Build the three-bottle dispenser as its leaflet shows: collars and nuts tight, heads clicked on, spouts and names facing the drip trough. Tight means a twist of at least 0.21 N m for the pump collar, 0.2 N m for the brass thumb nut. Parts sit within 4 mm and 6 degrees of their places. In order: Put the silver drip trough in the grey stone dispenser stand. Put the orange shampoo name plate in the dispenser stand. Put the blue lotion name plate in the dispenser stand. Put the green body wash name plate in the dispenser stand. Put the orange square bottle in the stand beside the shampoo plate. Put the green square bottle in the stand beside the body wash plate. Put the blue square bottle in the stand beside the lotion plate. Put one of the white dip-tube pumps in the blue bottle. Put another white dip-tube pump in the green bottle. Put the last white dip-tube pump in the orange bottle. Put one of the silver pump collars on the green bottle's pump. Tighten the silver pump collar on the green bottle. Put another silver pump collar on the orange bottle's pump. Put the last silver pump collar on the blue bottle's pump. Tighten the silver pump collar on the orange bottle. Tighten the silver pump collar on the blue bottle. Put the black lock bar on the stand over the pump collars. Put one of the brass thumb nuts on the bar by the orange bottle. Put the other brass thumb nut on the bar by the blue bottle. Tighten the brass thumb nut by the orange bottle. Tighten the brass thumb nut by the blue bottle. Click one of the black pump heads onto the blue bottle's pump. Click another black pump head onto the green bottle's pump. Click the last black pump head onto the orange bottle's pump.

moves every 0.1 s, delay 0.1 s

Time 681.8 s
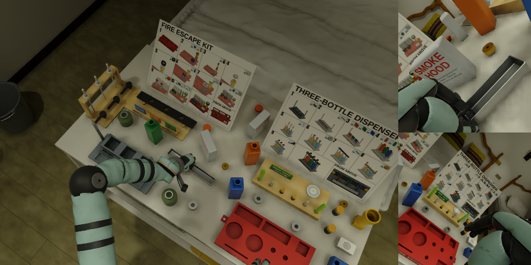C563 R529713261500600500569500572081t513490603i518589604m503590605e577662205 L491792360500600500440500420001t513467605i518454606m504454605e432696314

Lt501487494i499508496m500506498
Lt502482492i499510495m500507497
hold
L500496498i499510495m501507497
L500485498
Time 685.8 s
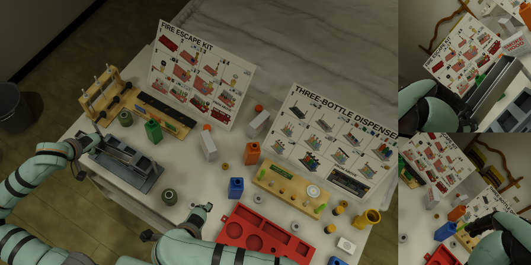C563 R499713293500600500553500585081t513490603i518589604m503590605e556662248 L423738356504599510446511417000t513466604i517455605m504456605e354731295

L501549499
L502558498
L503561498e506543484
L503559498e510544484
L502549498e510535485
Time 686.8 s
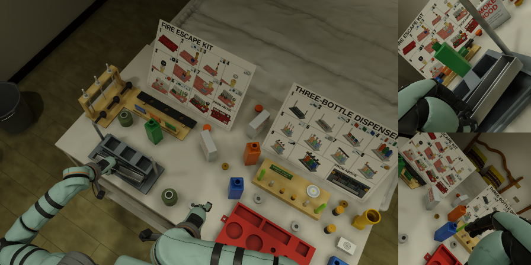C563 R499713293500600500553500585081t513490603i518589604m503590605e557662248 L425782356504599510446511417000t513466604i517455605m504456605e359758282

hold
hold
L499498500
hold
L500497499
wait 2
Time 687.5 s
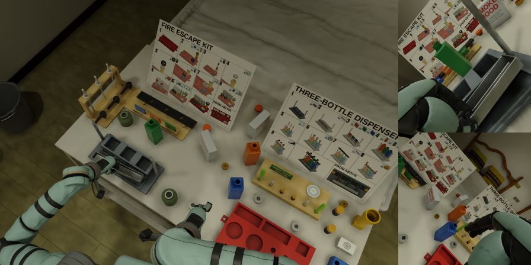C563 R499713293500600500553500585081t513490603i518589604m503590605e557662248 L424782356504599510446511417000t513466604i517455605m504456605e359758283

L500498499501501500500
L499499499504506500500
L499499499507510500500
L499500499506507500500t500485494m500507496
L500503498
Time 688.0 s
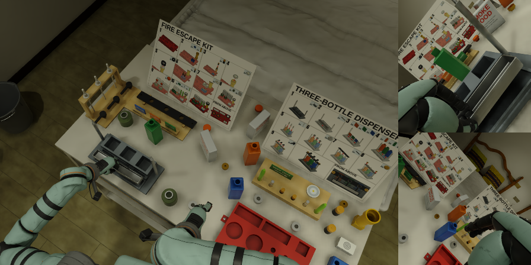C563 R499713293500600500553500585081t513490603i518589604m503590605e557662248 L424782357506598516438516423000t513466604i517455605m504456605e359760280

L501504498
L500503499
L500503499
L500503499
L500503499
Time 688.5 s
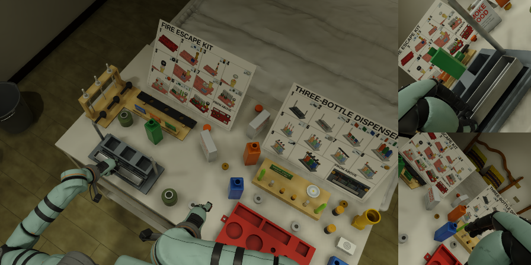C563 R499713293500600500553500585081t513490603i518589604m503590605e557662248 L424785357506598517438517424000t513466604i517455605m504456605e360762278

L500503498
L500503498
L500503499
L501503499
L501502499
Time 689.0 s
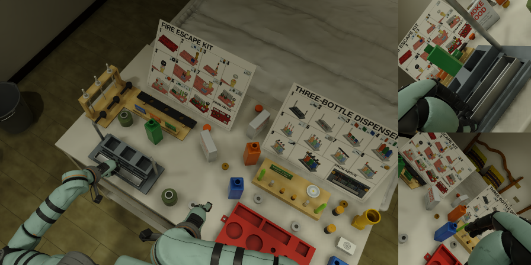C563 R499713293500600500553500585081t513490603i518589604m503590605e557662248 L424788357506598517438517424000t513466604i517455605m504456605e360764277

L500498499
hold
hold
hold
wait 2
Lt500486495i500509497m500506497
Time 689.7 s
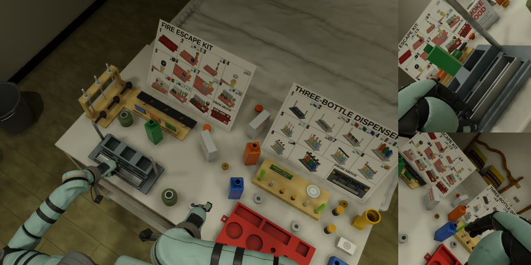C563 R499713293500600500553500585081t513490603i518589604m503590605e557662248 L424788357506598517438517424000t513466604i517455605m504456605e360763277

Lt500494498i500504499m500503499
Lt500501500i499500500m500499500
Li499499500
Lt500502500i500498500m500498500
Lt500502500i500498500m500498500
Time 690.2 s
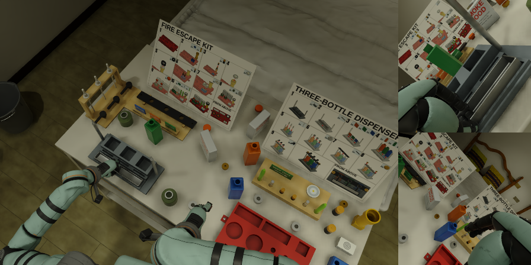C563 R499713293500600500553500585081t513490603i518589604m503590605e557662248 L424788357506598517438517424002t513468604i517453605m504455606e360764277

Lt500503500i500496500m500496500
Lt500505500i500495500m500494500
Li501496500
hold
Lm499498500
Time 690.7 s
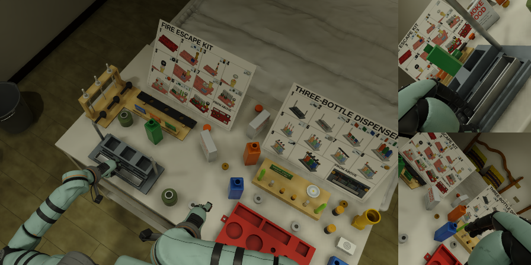C563 R499713293500600500553500585081t513490603i518589604m503590605e557662248 L424788357506598517438517424012t513473604i517448605m504448606e360764277

Lt500501500
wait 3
L499491500
L497481502
L493473514499500500500
L491469530497498501500
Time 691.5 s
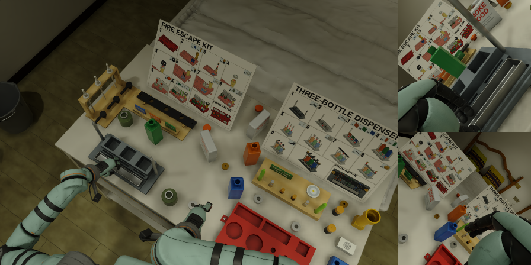C563 R499713293500600500553500585081t513490603i518589604m503590605e556662248 L423783358506598517438517424014t513474604i518448605m503447606e358758281

L498472545496497501500
L509478555496498501500e516476557
L520483559497498501500e527480560
L527487558497497501500e536485558
L533492555497497501500e545494554
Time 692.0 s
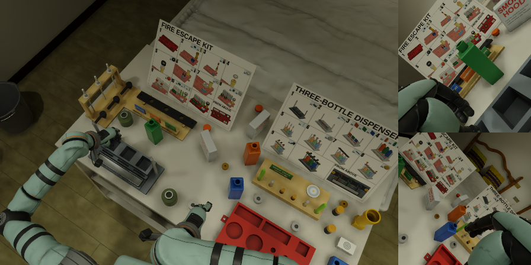C563 R499713293500600500553500585081t513490603i518589604m503590605e557662248 L427772386503600509441509420014t513474604i518448605m503447606e369745311

L538496552498498501500e554502550
L544500547498498501500e561505544
L549503540498497501500e565503538
L547504524498498502500e555502526
L540505507499499501500
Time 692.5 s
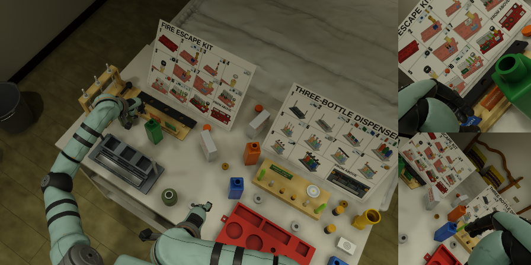C563 R499713293500600500553500585081t513490603i518589604m503590605e556662248 L449772412501600501445501417014t513474604i518448605m503447606e400745333

L526504499500499500500
L511501497
hold
hold
hold
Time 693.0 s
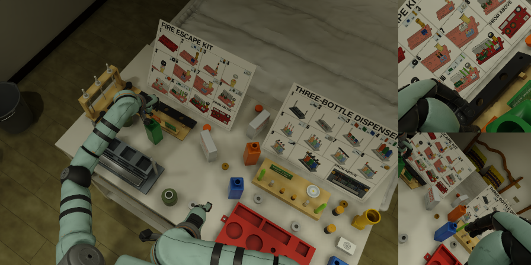C563 R498713293500600500553500585081t513490603i518589604m503590605e556662248 L458774413500600500446500416014t513474604i518448605m503447606e404746335

hold
hold
L501498498
hold
hold
L500505498i500499500
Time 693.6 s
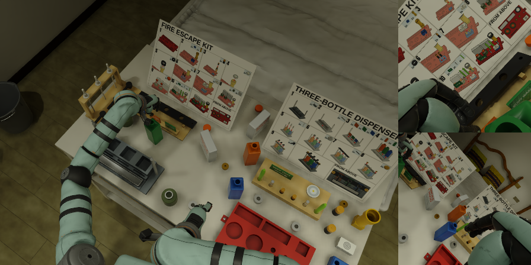C563 R499713293500600500553500585081t513490603i518589604m503590605e556662248 L458774413501600500446500416014t513474604i518448605m503447606e404746335

L500511498500501500500
L500513499
L500513499500501501500
L500510499
L500506498
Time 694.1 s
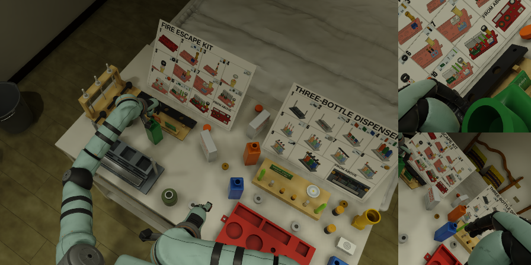C563 R499713293500600500553500585081t513490603i518589604m503590605e556662248 L458781413500600500444500417015t513474604i518447605m503447606e405749334

L500502498
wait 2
Lt500497500i500503500m500503500
Lt500495500i500505500m500506500
Li500506500
Lt500495500i500506500m500506500
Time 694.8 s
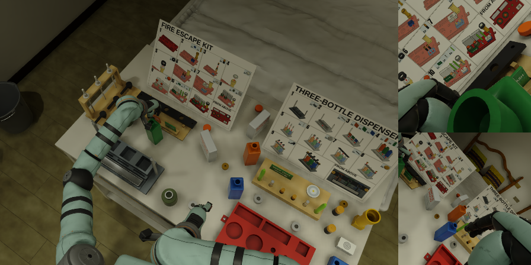C563 R499713293500600500553500585081t513490603i518589604m503590605e556662248 L458783413500600500444500417011t513472604i518449606m503449606e405750333

Lt500496500i500506500m500506500
Lt500496500i500506500m500506500
Lt500498499i500502499m500501499
Lt501493497i499504498m500501498
Lt501488495i499506497m501502497
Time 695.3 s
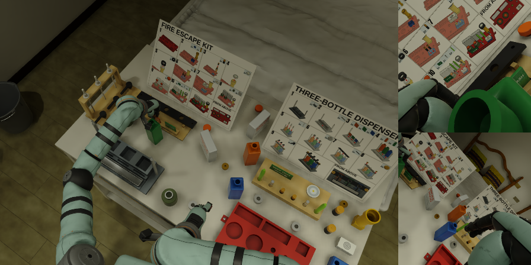C563 R499713293500600500553500585081t513490603i518589604m503590605e556662248 L458783413500600500444500417001t513469605i518455606m503456606e405750334

Lm501503498
Lt501489496i500507497m500504498
hold
hold
hold
hold
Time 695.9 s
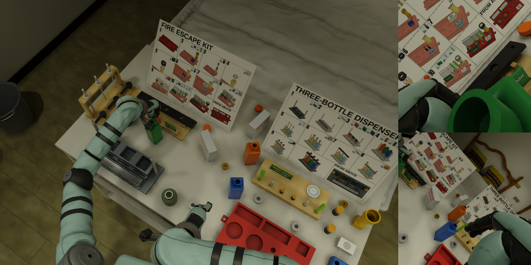C563 R499713293500600500553500585081t513490603i518589604m503590605e556662248 L458783413500600500444500417000t513467604i518455605m503455605e405750333

hold
L500487498
L500474498
L500462498
L499452497
L497444495
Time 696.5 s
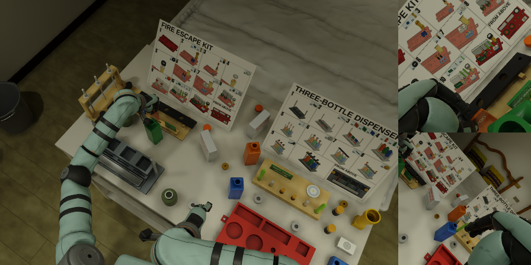C563 R499713293500600500553500585081t513490603i518589604m503590605e556662248 L458771413500600500444500417000t513467604i518455605m503455605e404746335

L494439493
L491438491501500499500
L487439487
L481443482
L475449477501500500500
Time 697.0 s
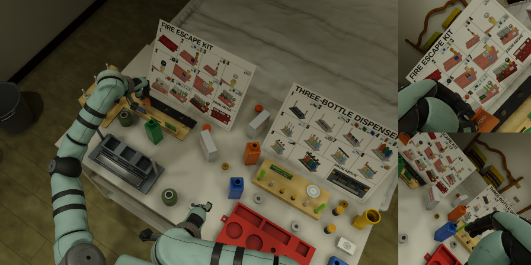C563 R499713293500600500553500585081t513490603i518589604m503590605e556662248 L451736407501600501444501417000t513467604i518455605m503455605e399728337

L467463471501500499500
L462479466
L458499464500500499500e453499469
L459516463e454511464
L464530466500501500500e463528465
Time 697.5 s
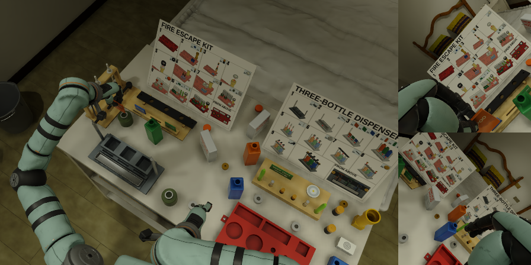C563 R498713293500600500553500585081t513490603i518589604m503590605e556662248 L433728392503600504445505417000t513467604i518455605m503455605e380723326

L468541470500501500500e474543468
L472548475e483548470
L477552479499500500500e490550470
L483554484500500500500e497549471
L487554489e503545473
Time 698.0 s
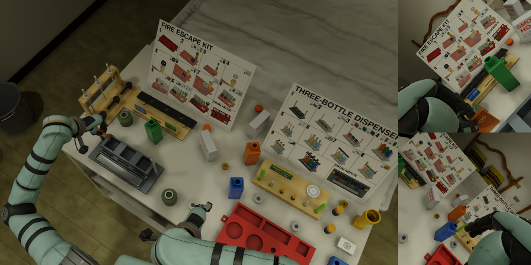C563 R499713293500600500553500585081t513490603i518589604m503590605e557662248 L418753378504600506444507417000t513467604i518455605m503455605e366745308

L493545492e507535480
L497533495
L499517498
L500504499
hold
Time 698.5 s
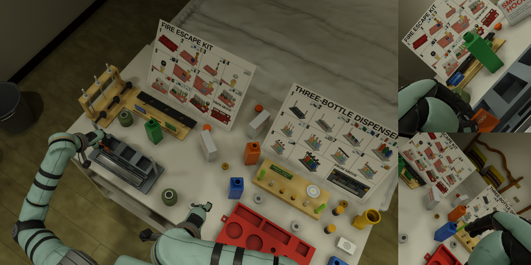C563 R499713293500600500553500585081t513490603i518589604m503590605e557662248 L415771376504600505444506417000t513467604i518455605m503455605e368762298

hold
L500498498
L500499498500499499500
L500500498500498499500
L500502498i499508497
L500503498
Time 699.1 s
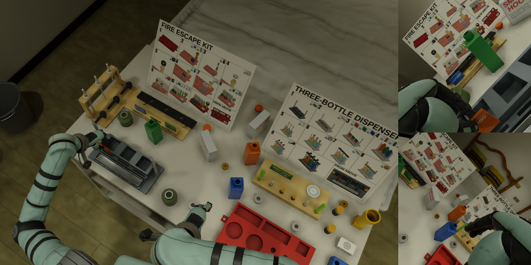C563 R499713293500600500553500585081t513490603i518589604m503590605e556662248 L414772376504600505445507416000t513467604i518455605m503455605e368763297

L500503499
L500503499
L501503499
L501503498
L500503498
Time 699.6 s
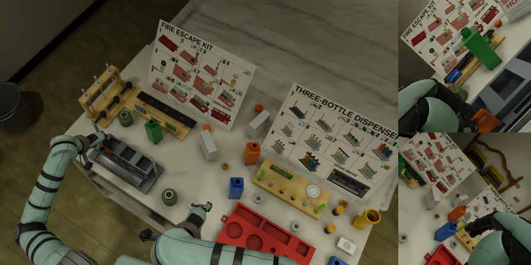C563 R499713293500600500553500585081t513490603i518589604m503590605e556662248 L415775376504600505446507416000t513467604i518455605m503455605e369764297

L500504499
L500504499
L500503499
L500503499
L501503498
